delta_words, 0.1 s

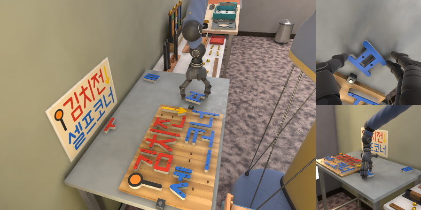R 173 693 956, 1 100 0, 98 -1 21, 112, tips 0 -68 176, 15 71 178, -15 62 180. Base. Camera 724, -3 62 78, 100 5 0

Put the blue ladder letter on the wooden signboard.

R left 1 up 24 near 9 ccw 2 close 15t500505500i500500500m500492500 B500500500
